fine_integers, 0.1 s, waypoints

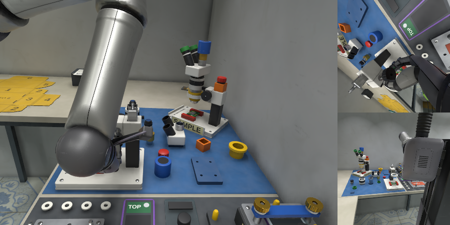R 124 -400 136, 95 32 0, 0 -1 -100, 31, tips 13 18 104, 20 61 105, 6 61 105, -8 36 46. Base. Camera -266 -606 413, 89 19 -42, 24 -97 7
12445,-40023,13609,-13498,9632,-9698,3066,1290,1775,10416,2013,6055,10484,563,6148,10453,-831,3575,4644,0,0,0

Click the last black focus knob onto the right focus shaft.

14096,-39479,13724,-13499,9642,-9685,1606,1416,3502,9982,1898,5146,10295,532,5205,10165,-826,3485,4719,1,-12,-1
